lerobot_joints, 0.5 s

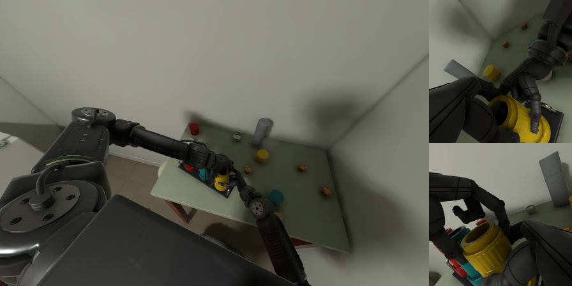R joints -3 11 -37 100 53 -24 29, 391 105 91, -8 94 -34, 100 8 0, 51, tips 13 6 104, 20 69 105, 4 70 105, -8 36 47, -18 35 43. L joints 67 55 -102 131 29 -52 55, 388 107 130, 0 1 -100, -78 63 1, 51, tips 14 -8 105, 20 -72 105, 4 -72 105, -8 -34 52, -17 -33 47. Torso joints 873. Base. Head 23 52. Camera 122 31 676, 57 24 -78, 39 -92 0
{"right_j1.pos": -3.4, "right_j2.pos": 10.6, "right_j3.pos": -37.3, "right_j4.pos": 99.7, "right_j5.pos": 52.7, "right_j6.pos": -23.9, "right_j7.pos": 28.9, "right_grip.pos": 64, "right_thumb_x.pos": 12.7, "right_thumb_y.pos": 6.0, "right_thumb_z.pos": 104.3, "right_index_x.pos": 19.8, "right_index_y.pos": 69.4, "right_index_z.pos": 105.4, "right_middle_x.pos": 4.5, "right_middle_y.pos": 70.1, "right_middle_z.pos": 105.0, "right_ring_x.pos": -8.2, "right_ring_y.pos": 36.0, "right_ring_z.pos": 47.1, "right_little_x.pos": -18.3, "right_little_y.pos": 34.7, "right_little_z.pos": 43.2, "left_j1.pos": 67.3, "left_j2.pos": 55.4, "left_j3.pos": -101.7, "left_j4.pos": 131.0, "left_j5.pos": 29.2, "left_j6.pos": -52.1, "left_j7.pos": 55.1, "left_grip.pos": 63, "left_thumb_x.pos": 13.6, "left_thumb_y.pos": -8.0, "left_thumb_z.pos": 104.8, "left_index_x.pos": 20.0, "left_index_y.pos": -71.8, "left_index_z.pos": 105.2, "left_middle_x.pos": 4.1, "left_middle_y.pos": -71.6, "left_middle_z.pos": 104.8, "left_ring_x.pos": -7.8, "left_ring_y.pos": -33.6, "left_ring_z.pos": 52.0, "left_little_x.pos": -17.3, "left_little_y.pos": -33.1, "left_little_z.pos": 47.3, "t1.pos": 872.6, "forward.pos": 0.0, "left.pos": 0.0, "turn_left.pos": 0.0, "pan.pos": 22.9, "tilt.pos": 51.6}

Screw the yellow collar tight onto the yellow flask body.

{"right_j1.pos": -3.3, "right_j2.pos": 10.6, "right_j3.pos": -37.3, "right_j4.pos": 99.7, "right_j5.pos": 52.8, "right_j6.pos": -24.0, "right_j7.pos": 28.9, "right_grip.pos": 45, "right_thumb_x.pos": 13.5, "right_thumb_y.pos": 35.1, "right_thumb_z.pos": 98.6, "right_index_x.pos": 18.8, "right_index_y.pos": 55.6, "right_index_z.pos": 103.3, "right_middle_x.pos": 4.9, "right_middle_y.pos": 56.9, "right_middle_z.pos": 102.3, "right_ring_x.pos": -8.3, "right_ring_y.pos": 35.4, "right_ring_z.pos": 46.7, "right_little_x.pos": -17.8, "right_little_y.pos": 33.9, "right_little_z.pos": 43.8, "left_j1.pos": 85.2, "left_j2.pos": 50.4, "left_j3.pos": -116.2, "left_j4.pos": 113.4, "left_j5.pos": 102.7, "left_j6.pos": -34.0, "left_j7.pos": -46.4, "left_grip.pos": 45, "left_thumb_x.pos": 15.3, "left_thumb_y.pos": -44.8, "left_thumb_z.pos": 94.7, "left_index_x.pos": 18.4, "left_index_y.pos": -50.0, "left_index_z.pos": 102.3, "left_middle_x.pos": 4.6, "left_middle_y.pos": -50.9, "left_middle_z.pos": 100.0, "left_ring_x.pos": -8.4, "left_ring_y.pos": -34.5, "left_ring_z.pos": 48.1, "left_little_x.pos": -17.6, "left_little_y.pos": -33.1, "left_little_z.pos": 43.5, "t1.pos": 872.4, "forward.pos": 0.0, "left.pos": -0.1, "turn_left.pos": 0.0, "pan.pos": 22.9, "tilt.pos": 51.6}
